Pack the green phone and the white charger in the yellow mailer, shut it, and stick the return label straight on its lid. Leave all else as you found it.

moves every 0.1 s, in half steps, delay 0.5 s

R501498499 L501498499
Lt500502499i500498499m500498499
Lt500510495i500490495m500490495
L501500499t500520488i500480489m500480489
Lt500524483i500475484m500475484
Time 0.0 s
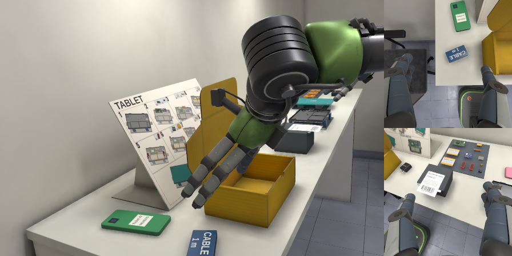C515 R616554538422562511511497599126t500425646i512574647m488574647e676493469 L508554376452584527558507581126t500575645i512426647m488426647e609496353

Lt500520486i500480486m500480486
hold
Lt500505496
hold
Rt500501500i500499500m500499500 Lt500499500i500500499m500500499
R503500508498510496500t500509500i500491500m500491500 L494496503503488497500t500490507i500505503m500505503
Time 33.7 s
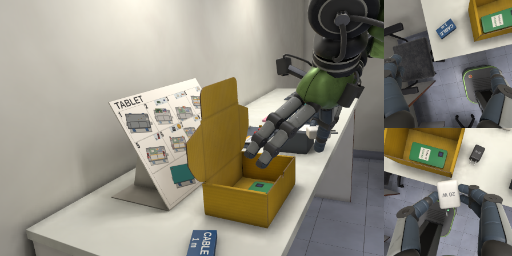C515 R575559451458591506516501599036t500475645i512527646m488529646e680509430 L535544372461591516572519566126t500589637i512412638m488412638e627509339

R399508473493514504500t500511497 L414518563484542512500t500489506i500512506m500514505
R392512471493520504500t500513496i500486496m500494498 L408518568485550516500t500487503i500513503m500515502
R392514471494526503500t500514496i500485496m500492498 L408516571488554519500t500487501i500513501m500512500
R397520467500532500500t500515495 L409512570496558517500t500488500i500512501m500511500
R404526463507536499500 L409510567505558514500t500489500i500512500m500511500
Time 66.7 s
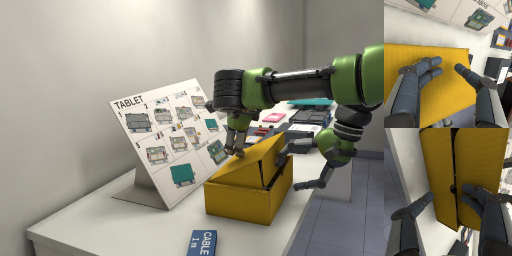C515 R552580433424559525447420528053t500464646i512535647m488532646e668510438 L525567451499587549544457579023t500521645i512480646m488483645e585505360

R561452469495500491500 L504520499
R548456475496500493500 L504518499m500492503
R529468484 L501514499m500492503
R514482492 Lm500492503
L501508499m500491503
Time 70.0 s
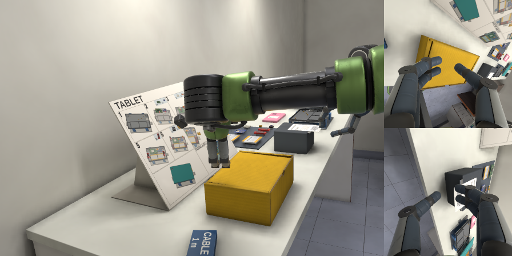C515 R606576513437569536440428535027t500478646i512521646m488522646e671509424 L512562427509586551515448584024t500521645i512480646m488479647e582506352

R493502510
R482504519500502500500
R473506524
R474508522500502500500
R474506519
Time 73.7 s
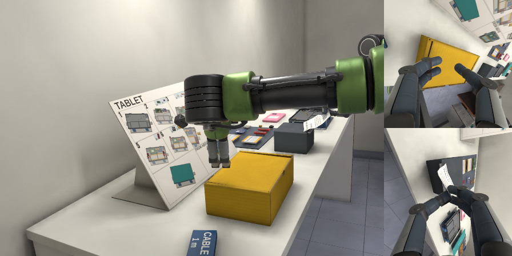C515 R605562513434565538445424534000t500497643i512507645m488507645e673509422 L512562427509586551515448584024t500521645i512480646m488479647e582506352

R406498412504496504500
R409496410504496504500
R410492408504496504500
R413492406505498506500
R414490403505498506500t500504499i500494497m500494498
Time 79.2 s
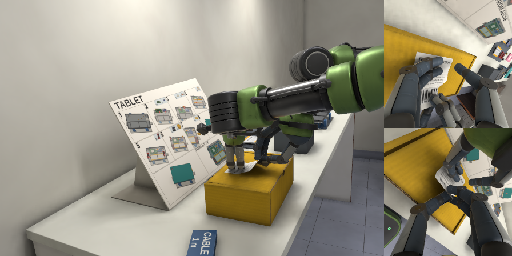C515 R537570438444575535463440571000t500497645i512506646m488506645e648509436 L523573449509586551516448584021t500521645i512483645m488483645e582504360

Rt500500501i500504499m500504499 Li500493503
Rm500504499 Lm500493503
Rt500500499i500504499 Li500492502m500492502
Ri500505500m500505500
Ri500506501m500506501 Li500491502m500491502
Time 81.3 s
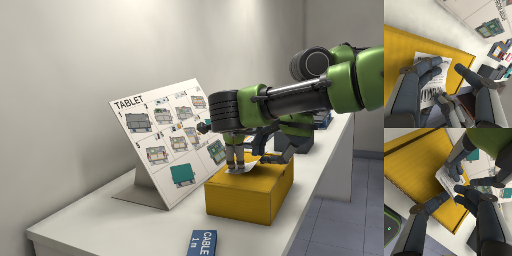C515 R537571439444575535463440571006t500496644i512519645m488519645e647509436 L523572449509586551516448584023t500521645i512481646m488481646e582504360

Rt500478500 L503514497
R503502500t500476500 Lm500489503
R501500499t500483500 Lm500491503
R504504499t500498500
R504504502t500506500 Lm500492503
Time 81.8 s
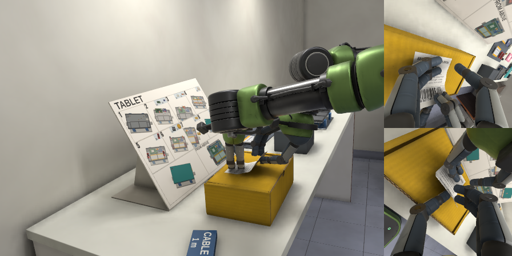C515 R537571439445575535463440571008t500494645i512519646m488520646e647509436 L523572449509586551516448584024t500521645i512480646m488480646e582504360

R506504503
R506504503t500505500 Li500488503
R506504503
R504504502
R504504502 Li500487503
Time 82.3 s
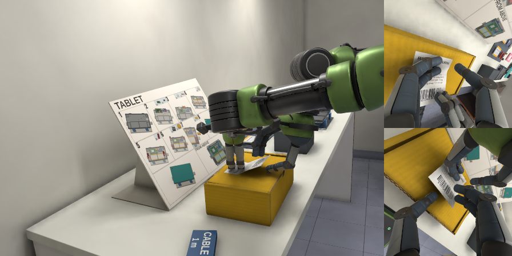C515 R538571439444575535463440571028t500474645i512519646m488519646e648509436 L522573449509586551516448584024t500521645i512481646m488480646e581504360

Lm500491503
R504502502
hold
hold
R500500500 Li500486504
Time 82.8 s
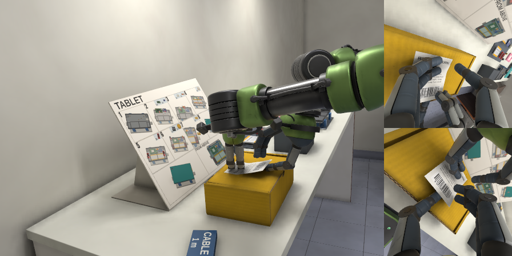C515 R539572439444575535463440571023t500479645i512519646m488519646e649509437 L522573449510586551516448584024t500521645i512481646m488480646e581504360

hold
hold
R503500500t500501501 Li500486503
R507502499
R513502499
R516502496
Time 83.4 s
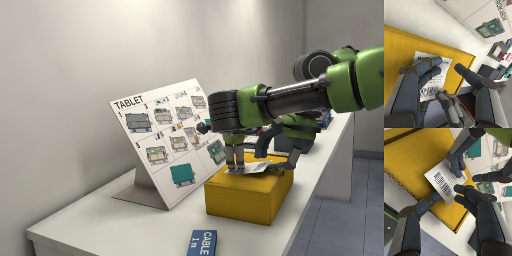C515 R539572439444575535463440571023t500479645i512519646m488519646e649509437 L522572449510586551516448584024t500521645i512481647m488480647e581504361

R519500494t500498500
R522498491 Li500485503
R536494489501498499500
R553486492501496499500
R570468514506486497500
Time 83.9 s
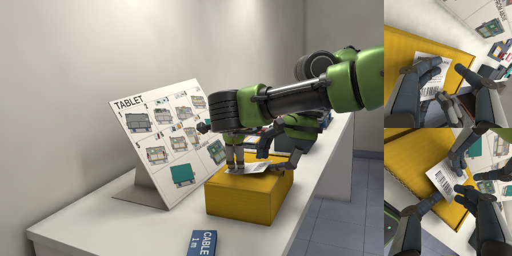C515 R541573439444575535463440571021t500481645i512519646m488519646e651510437 L522572449509586551516448584024t500521645i512481647m488480647e581504360

R580454543510474496500
R585444566513466496500 L504504499
R586442573514466495500 L507494502
R575448564513470496500t500501500 L509490510m500492502
R562456549510476496500 L515492516m500494501
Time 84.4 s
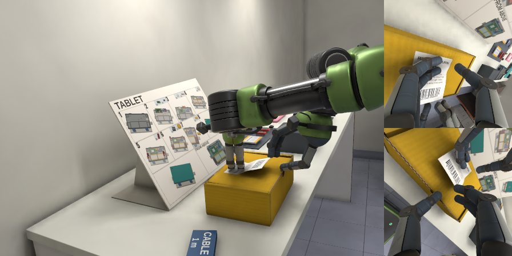C515 R552569439443575534459439568023t500479645i512519646m488519646e660510437 L522572449509586551516448584024t500521645i512481647m488480647e581504360

R537472528506486497500 L515496513i500492501m500498500
R516488512504494499500 Li500496500m500505498
R506498503 Li500499500m500507498
Li500501500m500507498
Li500503500
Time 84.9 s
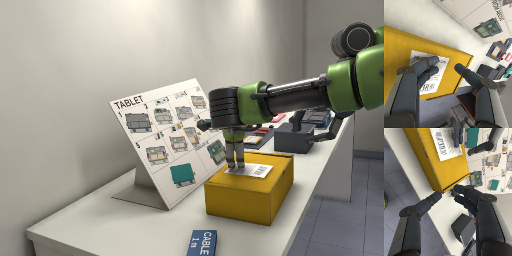C515 R567558452439574526444435552022t500480645i512519646m488519646e677510436 L523571451509586551516449584032t500521645i512472649m488473649e582505361

L501500499i500504499
L501494499i500505499
L503490500i500506499
L507496505i500506499
L512508510
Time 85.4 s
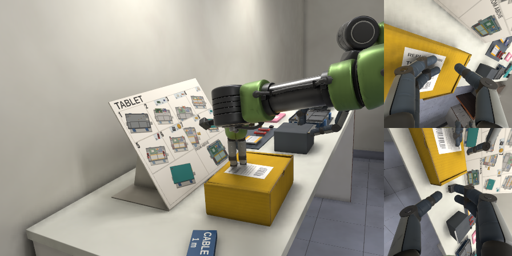C515 R569557454438574526442435549022t500480645i512519646m488519646e679509435 L524571452510586551516448584029t500521645i512472648m488479647e583505361

L511518509
L508520506
L504516502
L501506499
L500494497
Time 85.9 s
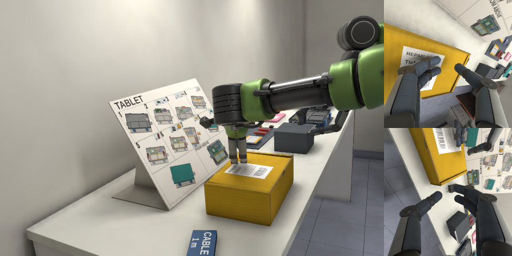C515 R569557453438574526442435549022t500480645i512519646m488519646e679509435 L525571453510586551516448584025t500521645i512479647m488480647e583505361

L495484488i500497501m500498501
L479484459i500496501
L463494430i500499500
L467508435
L480516461
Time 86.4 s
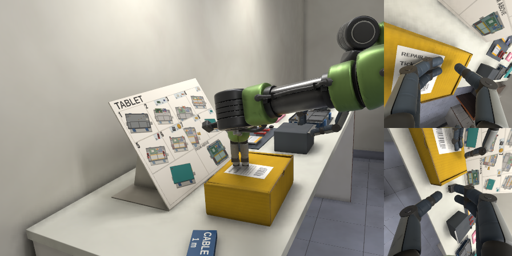C515 R569557453438574526442435549022t500480645i512519646m488519646e679509435 L526573454510586551516448584022t500521645i512482646m488482646e582504362

L495514486
hold
L503494497
L512484495i500496502
L535486482m500497501
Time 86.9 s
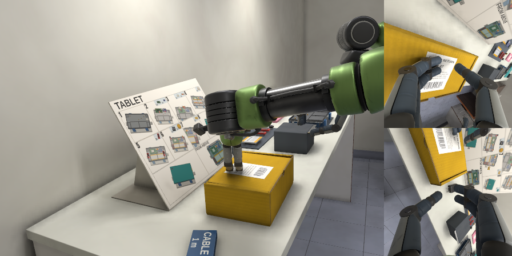C515 R569557453438574526442435549022t500480645i512519646m488519646e679509435 L520572443510585551516448584024t500521645i512480646m488480647e582505358

L555494468i500499500m500499500
L554508470
L535516482
L513516493
L503508500
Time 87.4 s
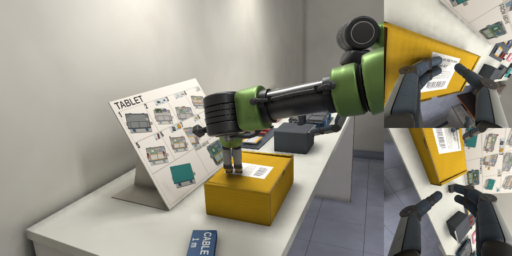C515 R569557454438574526442435549022t500480645i512519646m488519646e679509435 L522571442510586551516448584024t500521645i512480647m488480647e584506356

L501496501
L504484507
L515484522i500498502
L523492534i500499501
L521508529
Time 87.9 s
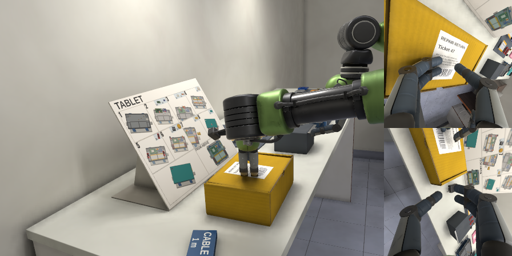C515 R569557453438574526442435549022t500480645i512519646m488519646e679509435 L529573438510586551516448584023t500521645i512482645m488481646e591508352

L513516518
L503514506
L501508501
L503496500
L505484506
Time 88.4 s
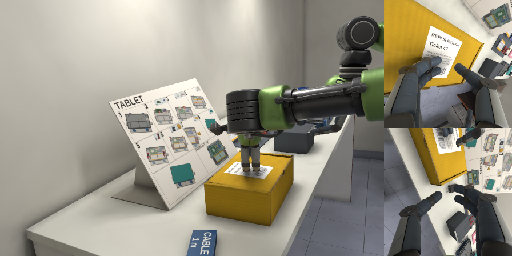C515 R569557454438574526442435549022t500480645i512519646m488519646e679509435 L531572443510586551516448584025t500521645i512479647m488480646e592508353

L513484520i500497501
L521492535
L520508531
L513516518i500500499
L504514504
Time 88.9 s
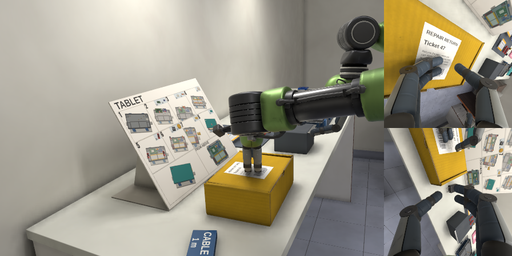C515 R569557453438574526442435549022t500480645i512519646m488519646e679509435 L532572444510586551516448584024t500521645i512481647m488480646e592508354

Li500499500
L501506499i500498501
hold
Li500497502
Li500496502m500497501
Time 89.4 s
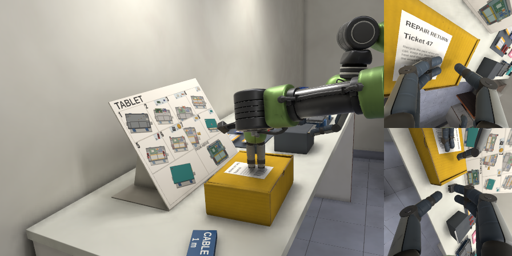C515 R569557453438574526442435549022t500480645i512519646m488519646e679509435 L535573449510586551516448584023t500521645i512482645m488481646e591508355

Lm500497502
Li500495503m500496502
L503494500i500494503
L506484497
L519486491i500494502m500496501
L529494484m500499500
L528508483i500501499m500501500
L517516489i500503498m500502499
hold
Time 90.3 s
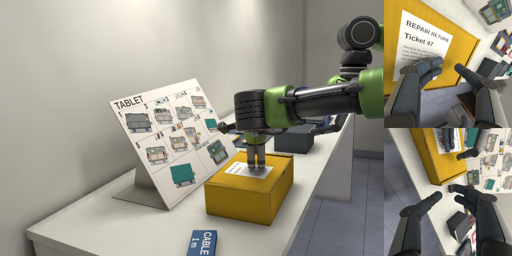C515 R569557453438574526442435549022t500480645i512519646m488519646e679509435 L535573449510586551516449584024t500521645i512481647m488480647e592508355

Li500501499
L501496499
L497484494i500498501
L490484480m500498501
L483492467
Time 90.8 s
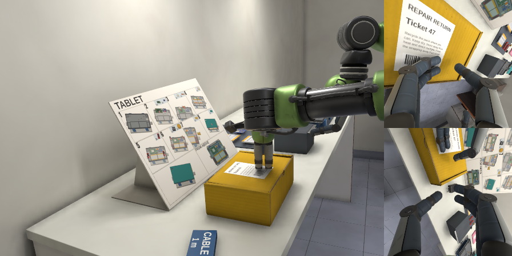C515 R569557453438574526442435549022t500480645i512519646m488519646e679509435 L539573446509586551516448584023t500521645i512481646m488481646e596509352

L486508467
L491516478
L498514491
L499506499
L499494499
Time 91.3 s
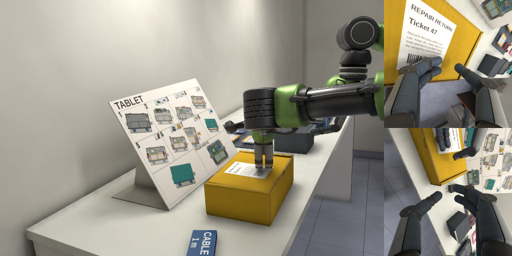C515 R569557454438574526442435549022t500480645i512519646m488519646e679509435 L538572445510586551516448584024t500521645i512480646m488480647e596509351

L497484494i500497501
L490486480i500497501
L484494465
L484508468i500499500
L492516480i500501500
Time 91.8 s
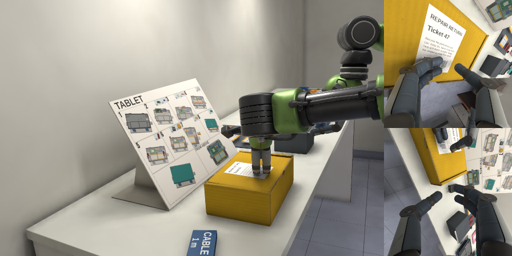C515 R569557453438574526442435549022t500480645i512519646m488519646e679509435 L536573441510586551516448584022t500521645i512482646m488482646e596509351

L498514491i500501500
L500504497
L500478492498502504500i500497501
L499450482497502508500
L496436452495504518500
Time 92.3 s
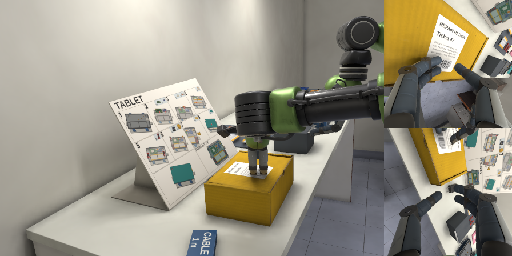C515 R569557453438574526442435549022t500480645i512519646m488519646e679509435 L533573436510586551516448584025t500521645i512479647m488480647e596509350

L495438423493506528500
L496446404493508536500
L496448398493508539500
L494450399491508538500
L493450403491506538500
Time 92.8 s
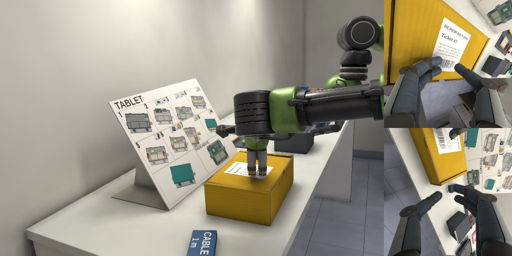C515 R569557454438574526442435549022t500480645i512519646m488519646e679509435 L532568434507586550518450585024t500521645i512480647m488480647e599510347

L494458416492506532500
L496466433493504525500
L499480460495504515500
L499490482
hold
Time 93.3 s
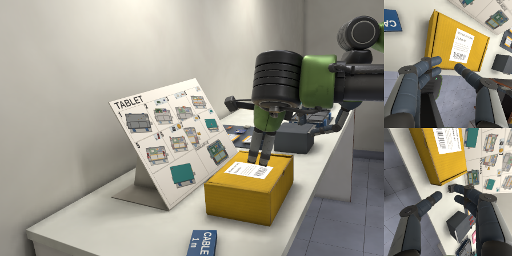C515 R569557453438574526442435549022t500480645i512519646m488519646e679509435 L530556412485588545535462585025t500521645i512480647m488480647e614510340

hold
hold
hold
hold
hold
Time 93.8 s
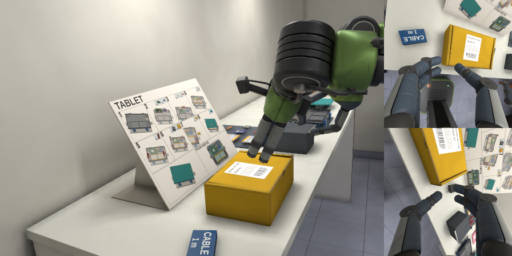C515 R569557453438574526442435549022t500480645i512519646m488519646e679509435 L529551401474587542543471586025t500521645i512480647m488480647e619510339

hold
hold
hold
hold
hold
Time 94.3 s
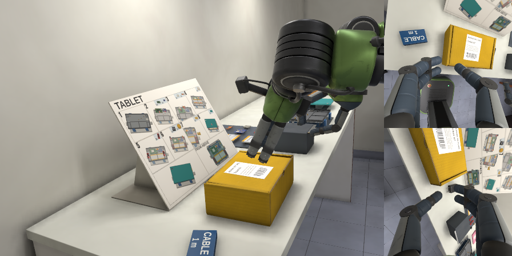C515 R569557453438574526442435549022t500480645i512519646m488519646e679509435 L529551401474587542543471586025t500521645i512480647m488480647e619510339

hold
hold
hold
hold
hold
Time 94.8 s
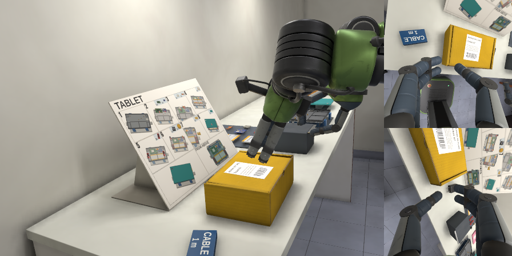C515 R569557453438574526442435549022t500480645i512519646m488519646e679509435 L529551401474587542543471586025t500521645i512480647m488480647e619510339

done
